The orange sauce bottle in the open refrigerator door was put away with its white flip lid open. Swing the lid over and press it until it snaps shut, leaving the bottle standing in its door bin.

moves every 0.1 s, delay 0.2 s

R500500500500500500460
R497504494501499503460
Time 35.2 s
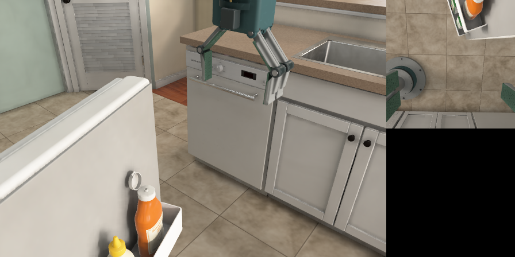C531 R524574414500600500425500566164e666430392

R493510484504497506460
R490516476506496510500
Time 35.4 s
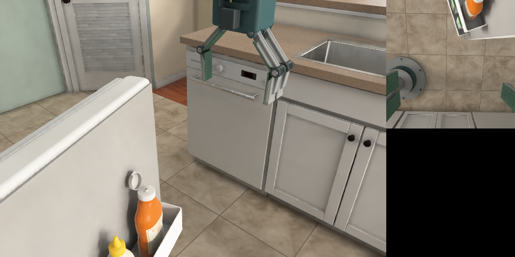C531 R523574413498600501424498565164e666430392

R487520472508495513466
R486522470508494514500
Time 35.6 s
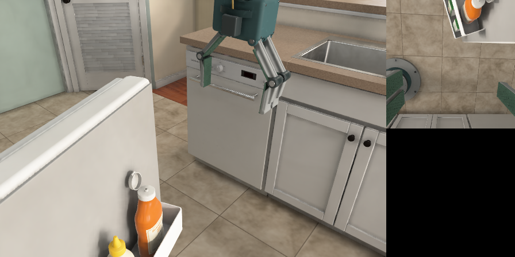C531 R521578408492600505423490563134e667429390

R484523469508494515500
R483523472507494515500
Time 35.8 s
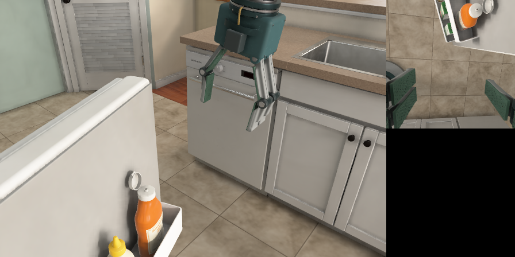C531 R518583401482598512422478558120e668429388

R482523473507493514500
R479525476507494514500
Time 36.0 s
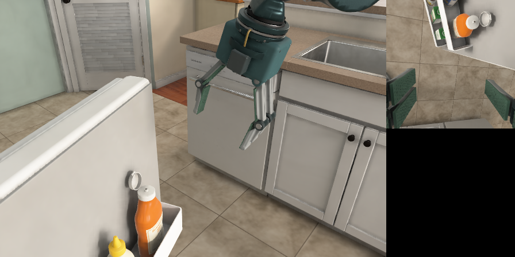C531 R513590394468593518422464551120e666430387

R478526477507494514500
R477526480507493514500
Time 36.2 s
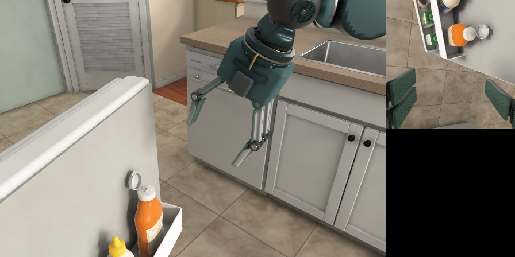C531 R508595389458588522425452545120e662431385

R475526483507493514500
R472527489507494514500
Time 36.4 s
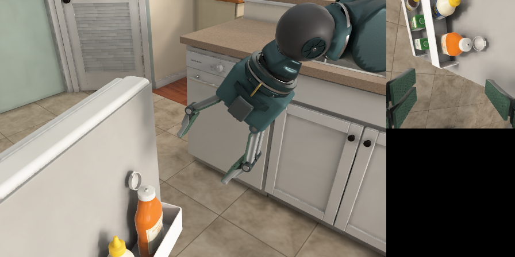C531 R504600385450583524427444540120e654432382

R471527494507494513500
R475523498506495511500
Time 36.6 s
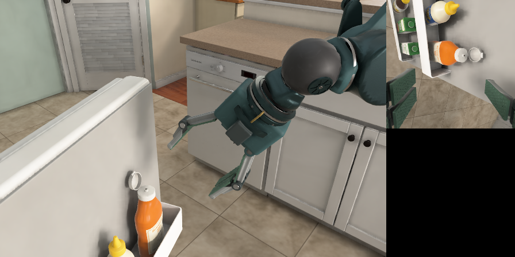C531 R498606383440575527432434533120e644436379

R481516502504496508500
R489509504502497504500
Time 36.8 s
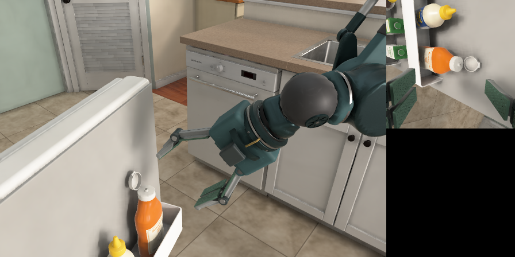C531 R491612382431566528439425525120e634440377

R495504502501499501500
hold
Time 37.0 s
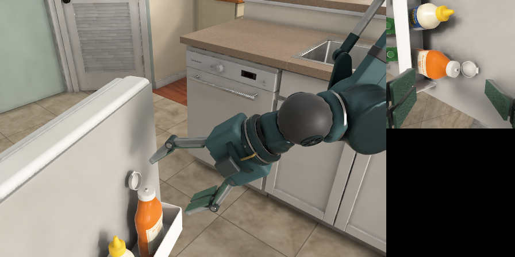C531 R489614383428564528440423523120e629443376

hold
R498501501
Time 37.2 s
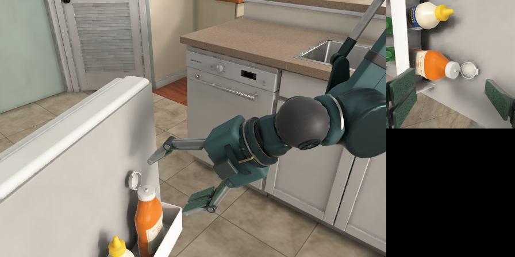C531 R489614383428564528440423523121e628443376

R485507501
R472513501500499500500
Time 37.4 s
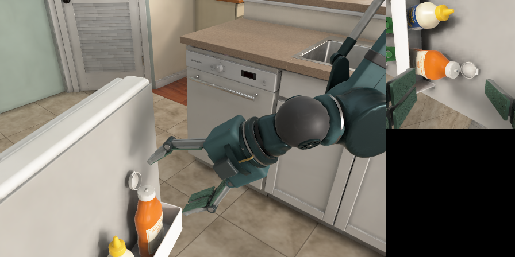C531 R488614383429564528440423523120e628443376

R470515503
R479513505
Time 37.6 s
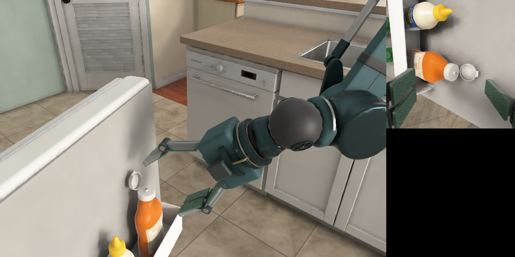C531 R482617383428564528440423523120e622446376

R486511505
R491510504
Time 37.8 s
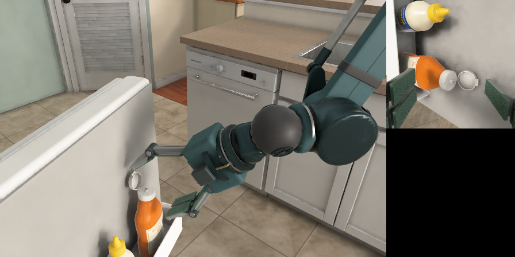C531 R476620385428564528440423522120e617449376

R496508502
R498507500
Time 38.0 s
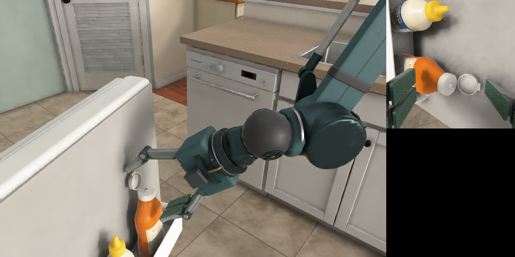C531 R475622385428564528440423523120e614451376

R500503499
R503500499
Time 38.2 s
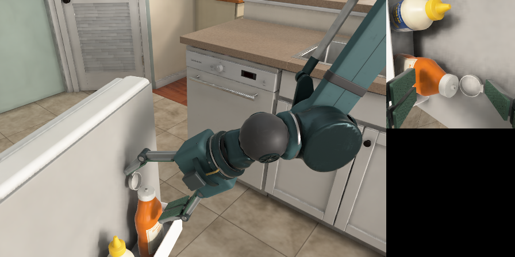C531 R474624385428564527440423522121e613452376

R506499498
R507499498
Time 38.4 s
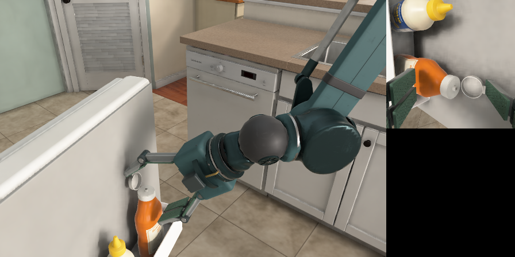C531 R475624385428564527440423522121e613452376

R508499497
R509501497
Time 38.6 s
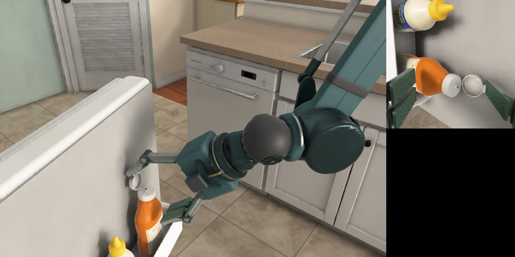C531 R477623385428564527440423522121e614451376

R509504496
R510506496
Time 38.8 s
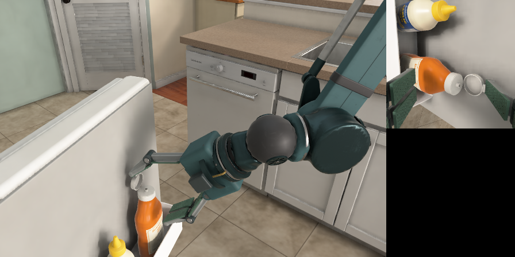C531 R479623384428564527440423522121e615451376

R509509496
R508511497
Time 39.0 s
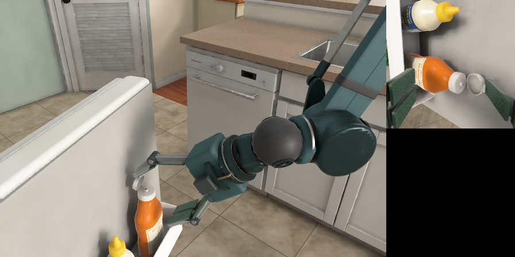C531 R481624383428563528441423522121e614451375

R507511497
R505510498
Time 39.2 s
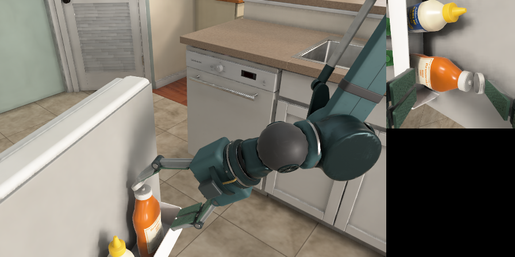C531 R483627382428563527441423522121e613452374

R503509499
R502507500
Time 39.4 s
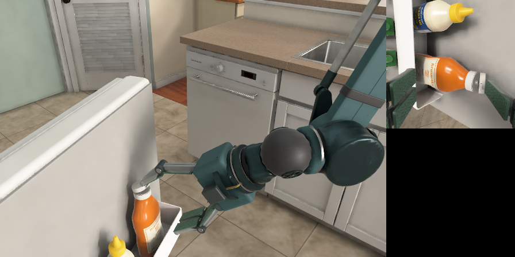C531 R484629382428563527441423522120e611453373

R501506500
R500505500
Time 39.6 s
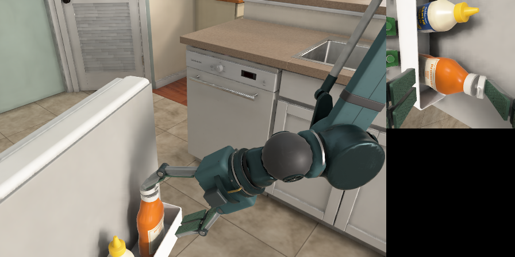C531 R484631382428564527440423522120e610454373

hold
hold
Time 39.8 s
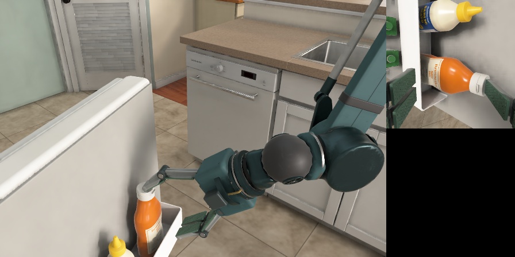C531 R484632382428564527440423522122e609455373

R501494499
R503486499
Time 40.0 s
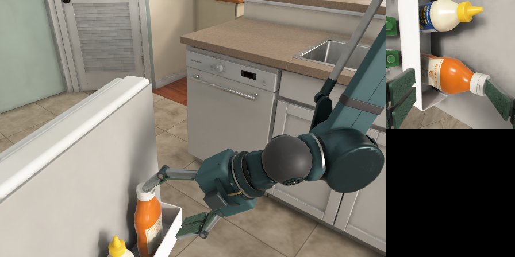C531 R484632382428563528441423522121e609455373

R509475497
R514469495
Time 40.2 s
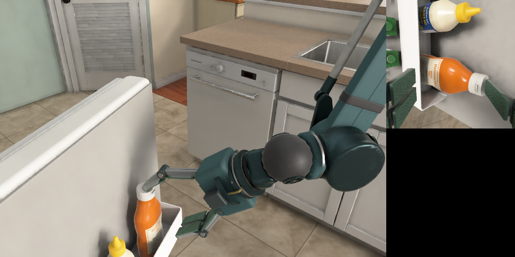C531 R485629381428564528440423523121e612452373

R521467492
R525470491
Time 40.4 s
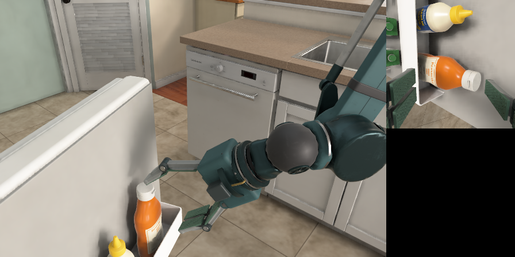C531 R489620380429565527439424523120e621447374

R527475490
R525482491
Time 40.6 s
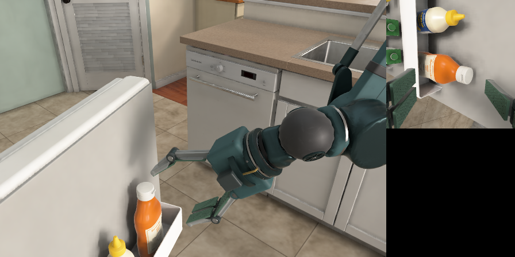C531 R495613378429565527439424523120e630442374

R515491494
R505497498
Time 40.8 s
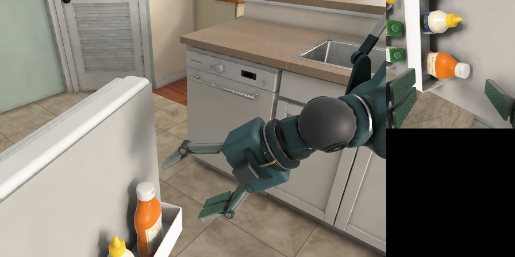C531 R500610376429565527439424523120e637439375

hold
hold
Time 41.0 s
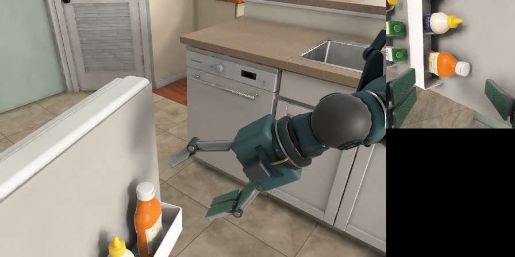C531 R501610376429564527440423523120e638439374

hold
hold
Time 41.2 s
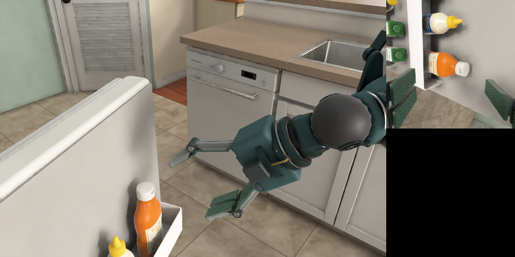C531 R501610376428564527440423523120e638439374

hold
hold
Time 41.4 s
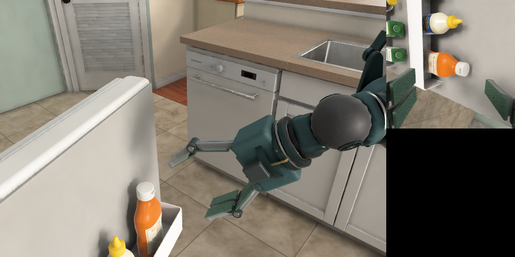C531 R501610376428564527440423523120e638439374

hold
hold
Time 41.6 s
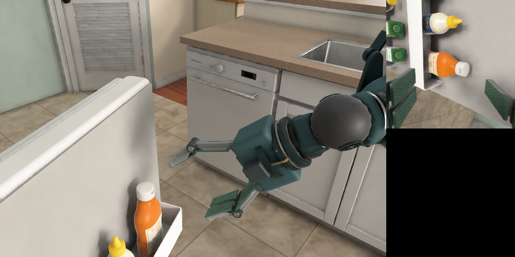C531 R501610376428564527440423523120e638439374

hold
hold
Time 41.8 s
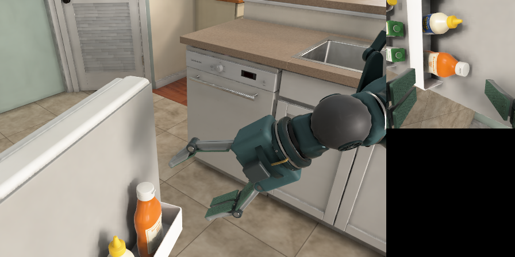C531 R501610376428564527440423523120e638439374

done
